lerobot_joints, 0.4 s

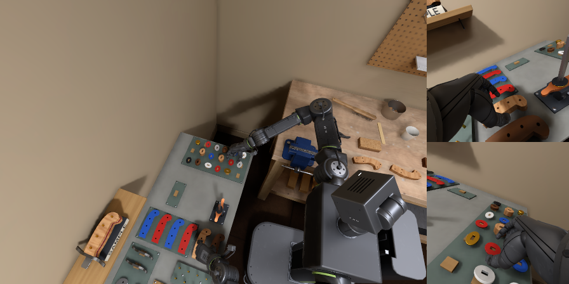R joints 98 88 -123 120 57 -25 63, 454 -312 31, 7 42 -90, 99 -10 3, 23, tips 13 14 104, 13 64 105, 5 37 62, -8 34 55, -18 32 50. L joints 107 58 -125 128 42 -37 97, 474 122 84, 0 -40 -92, -99 12 -5, 24, tips 13 -14 104, 13 -64 106, 6 -36 62, -8 -34 55, -18 -33 50. Torso joints 741. Base. Camera 409 237 1122, 14 -50 -86, -97 -25 -1
{"right_j1.pos": 97.7, "right_j2.pos": 88.3, "right_j3.pos": -122.8, "right_j4.pos": 120.4, "right_j5.pos": 56.6, "right_j6.pos": -24.9, "right_j7.pos": 63.5, "right_grip.pos": 29, "right_thumb_x.pos": 12.5, "right_thumb_y.pos": 14.5, "right_thumb_z.pos": 104.3, "right_index_x.pos": 12.9, "right_index_y.pos": 63.8, "right_index_z.pos": 105.2, "right_middle_x.pos": 5.4, "right_middle_y.pos": 37.0, "right_middle_z.pos": 61.7, "right_ring_x.pos": -8.1, "right_ring_y.pos": 34.1, "right_ring_z.pos": 55.3, "right_little_x.pos": -17.8, "right_little_y.pos": 32.5, "right_little_z.pos": 49.7, "left_j1.pos": 107.0, "left_j2.pos": 57.6, "left_j3.pos": -124.7, "left_j4.pos": 127.7, "left_j5.pos": 41.7, "left_j6.pos": -36.7, "left_j7.pos": 96.6, "left_grip.pos": 29, "left_thumb_x.pos": 12.7, "left_thumb_y.pos": -14.1, "left_thumb_z.pos": 104.1, "left_index_x.pos": 12.9, "left_index_y.pos": -64.5, "left_index_z.pos": 105.7, "left_middle_x.pos": 5.6, "left_middle_y.pos": -36.3, "left_middle_z.pos": 62.0, "left_ring_x.pos": -8.1, "left_ring_y.pos": -33.8, "left_ring_z.pos": 55.4, "left_little_x.pos": -18.3, "left_little_y.pos": -33.1, "left_little_z.pos": 49.8, "t1.pos": 741.1, "forward.pos": 0.0, "left.pos": 0.0, "turn_left.pos": 0.0}

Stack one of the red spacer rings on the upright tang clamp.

{"right_j1.pos": 94.1, "right_j2.pos": 85.0, "right_j3.pos": -123.6, "right_j4.pos": 117.3, "right_j5.pos": 49.5, "right_j6.pos": -21.1, "right_j7.pos": 70.3, "right_grip.pos": 24, "right_thumb_x.pos": 12.5, "right_thumb_y.pos": 18.4, "right_thumb_z.pos": 104.3, "right_index_x.pos": 12.9, "right_index_y.pos": 60.8, "right_index_z.pos": 105.2, "right_middle_x.pos": 5.4, "right_middle_y.pos": 37.0, "right_middle_z.pos": 61.8, "right_ring_x.pos": -8.2, "right_ring_y.pos": 34.2, "right_ring_z.pos": 54.5, "right_little_x.pos": -17.4, "right_little_y.pos": 32.6, "right_little_z.pos": 49.0, "left_j1.pos": 107.0, "left_j2.pos": 57.6, "left_j3.pos": -124.7, "left_j4.pos": 127.8, "left_j5.pos": 41.6, "left_j6.pos": -36.8, "left_j7.pos": 96.7, "left_grip.pos": 29, "left_thumb_x.pos": 12.6, "left_thumb_y.pos": -14.1, "left_thumb_z.pos": 104.1, "left_index_x.pos": 12.8, "left_index_y.pos": -64.6, "left_index_z.pos": 105.7, "left_middle_x.pos": 5.6, "left_middle_y.pos": -36.5, "left_middle_z.pos": 61.7, "left_ring_x.pos": -8.1, "left_ring_y.pos": -33.8, "left_ring_z.pos": 54.7, "left_little_x.pos": -18.2, "left_little_y.pos": -33.1, "left_little_z.pos": 49.9, "t1.pos": 741.1, "forward.pos": -0.1, "left.pos": -0.1, "turn_left.pos": 0.0}
